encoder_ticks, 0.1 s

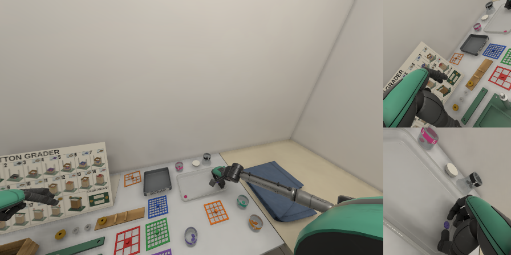R joints 15 58 -36 95 28 -45 35, 485 -367 -1, 1 -13 -99, 100 1 1, 11, tips 17 28 107, 18 65 107, 6 43 74, -10 40 66, -21 39 60. L joints 114 92 -113 131 81 -52 12, 403 270 251, 1 0 -100, -87 49 -1, 96, tips 15 12 123, 24 -105 124, 6 -106 125, -10 -40 66, -22 -39 60. Torso joints 333. Base. Camera 104 -35 617, 80 -35 -48, -39 -92 2
2221,2709,1639,3129,2367,1537,2447,11,17,28,107,18,65,107,6,43,74,-10,40,66,-21,39,60,3346,3097,759,3533,2965,1451,2184,96,15,12,123,24,-105,124,6,-106,125,-10,-40,66,-22,-39,60,333,0,0,2048

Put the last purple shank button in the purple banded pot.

2221,2705,1636,3123,2367,1539,2445,10,17,30,107,18,64,108,6,43,74,-10,40,66,-21,39,59,3346,3095,759,3532,2966,1451,2185,96,15,12,123,23,-106,124,6,-106,125,-10,-40,66,-21,-39,60,333,0,0,2048
